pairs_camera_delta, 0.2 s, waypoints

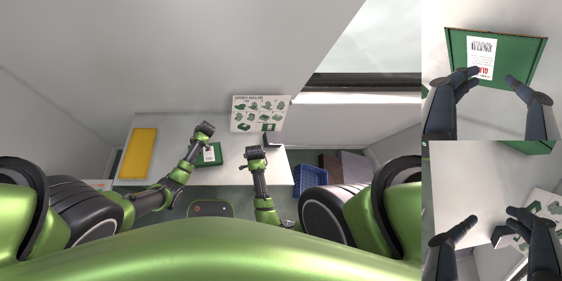R 239 130 873, 4 3 100, -39 -92 4, 50, tips 0 -34 146, 12 33 147, -12 33 147. L -58 56 927, 15 44 88, -98 18 8, 43, tips 0 31 146, 12 -30 147, -12 -30 147. Base. Head 0 62. Camera 1007, 0 -47 -88

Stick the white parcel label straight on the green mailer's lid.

R: position x=+0 y=-1 z=+1 rotation rx=-0.1 ry=+0.1 rz=+0.0 grip=+1 thumb thumb_x=+0 thumb_y=+0 thumb_z=+0 index index_x=+0 index_y=+0 index_z=+0 middle middle_x=+0 middle_y=+0 middle_z=+0 | L: position x=-46 y=+20 z=-41 rotation rx=+0.9 ry=+7.9 rz=-4.2 grip=+1 thumb thumb_x=+0 thumb_y=+0 thumb_z=+0 index index_x=+0 index_y=+0 index_z=+0 middle middle_x=+0 middle_y=+0 middle_z=+0 | base forward=+0 left=+0 turn_left=+0.0
